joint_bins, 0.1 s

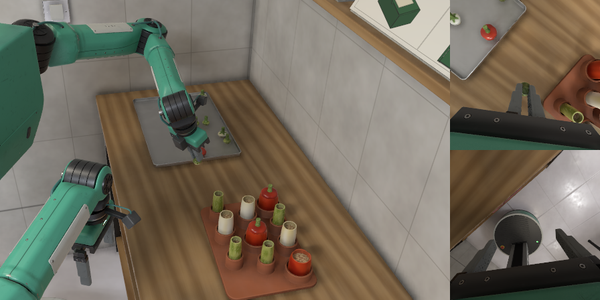R joints 71 45 -80 133 -102 97 -93, 396 -150 1040, 0 0 -100, 0 -100 0, 110. L joints 67 60 -83 124 -125 97 122, 492 334 987, 18 32 -93, 85 -52 -1, 11. Torso joints 742. Base. Camera 767 -844 1854, -13 81 -57, 98 19 5

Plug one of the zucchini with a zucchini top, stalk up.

128 128 128 128 127 128 128 255 131 114 127 120 128 132 133 18 129 128 128 128
